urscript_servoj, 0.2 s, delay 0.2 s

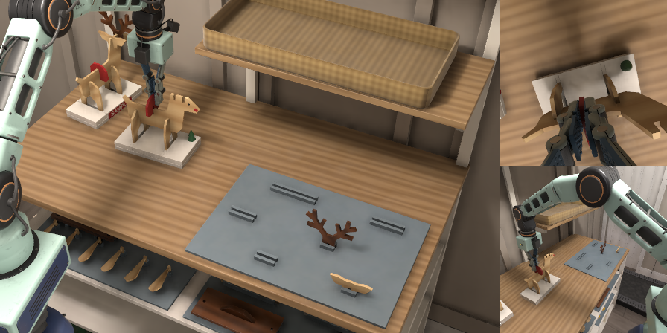R joints 1 49 -13 68 11 64 -6, 643 -87 973, 0 0 -100, -16 -99 0, 5. Torso joints 394. Base. Camera -764 -701 2085, 72 19 -67, 25 -97 0
servoj([0.0146, 0.8601, -0.2298, 1.1921, 0.1964, 1.1129, -0.0964])
rq_move(246)
set_torso([0.394])
set_base([0.000, 0.000, 0.0000])

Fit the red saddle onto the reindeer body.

servoj([-0.0004, 0.8770, -0.2562, 1.1993, 0.2236, 1.0944, -0.1119])
rq_move(255)
